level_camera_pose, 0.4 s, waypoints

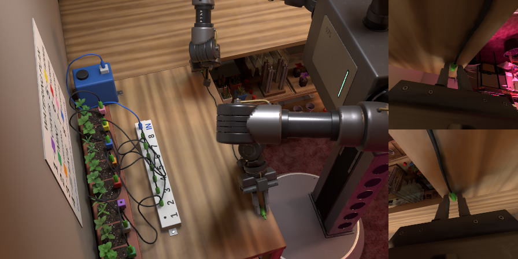R 15 1178 1217, -15 83 54, -96 0 -27, 19. L 199 1178 592, 17 79 -59, 96 0 28, 19. Camera 1196, -1 79 61, 100 1 0
R504795554485583554404500473019 L550795398517579441596500528019

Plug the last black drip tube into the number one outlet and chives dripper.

R504795554485583554404500473000 L550795398517579441596500528000
